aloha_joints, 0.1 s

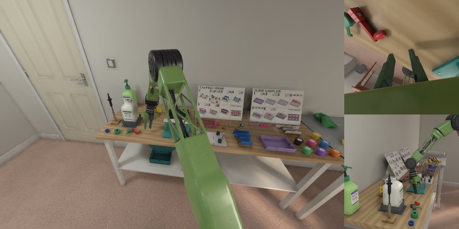R joints -9 47 91 19 54 -26, 875 199 47, -22 23 -95, 34 -89 -30, 34. Torso joints 536. Base. Head -12 33. Camera 27 176 718, 82 -17 -54, -21 -98 0
[-0.162, 0.827, 1.589, 0.337, 0.939, -0.452, 0.33, 0.536, 0.000, 0.000, 0.000, -0.209, 0.576]

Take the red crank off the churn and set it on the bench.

[-0.149, 0.861, 1.526, 0.371, 1.063, -0.303, 0.33, 0.536, 0.000, 0.000, 0.000, -0.207, 0.576]
